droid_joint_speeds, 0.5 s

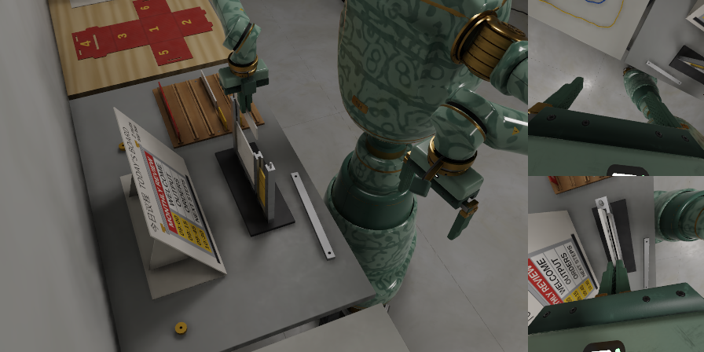R joints 89 35 -91 109 -128 106 -37, 419 -129 272, 0 1 -100, -98 21 1, 3. L joints 119 77 -94 108 153 -137 84, 380 420 440, 0 0 -100, 0 -100 0, 110. Torso joints 425. Base. Camera 903 705 1155, -35 -54 -77, -84 55 0

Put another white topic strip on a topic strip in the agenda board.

[-0.06, -0.01, -0.03, -0.02, -0.04, -0.06, 0.02, 1.00, 0.00, 0.00, 0.00, 0.00, 0.00, 0.00, 0.00, 0.00, 0.000, 0.000, 0.000, 0.000]
